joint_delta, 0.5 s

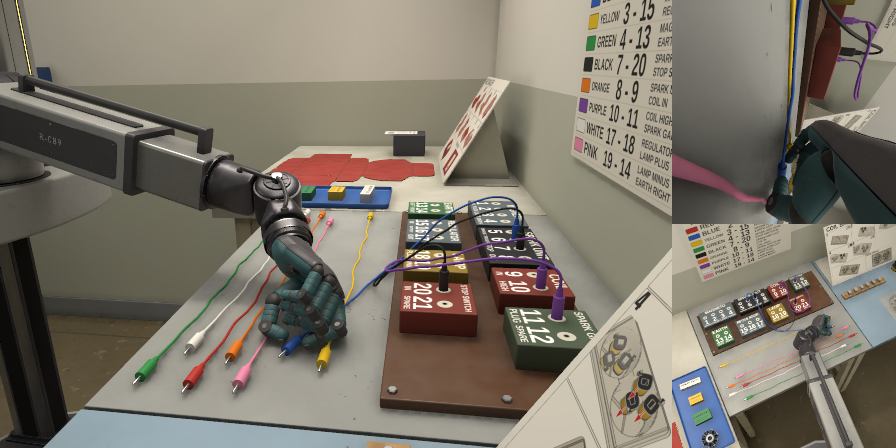R joints 9 77 97 -68 -52 18, 670 -274 7, -22 -81 -54, 97 -26 0, 6, tips 17 30 104, 18 66 105, 7 36 86, -8 31 78, -19 32 70. Torso joints 609. Base. Camera 829 -762 314, -19 93 -30, 98 20 -2

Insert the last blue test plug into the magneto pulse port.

R500495501497502506495t501504500i501496499m500500500r500500500l500500500 B500500500
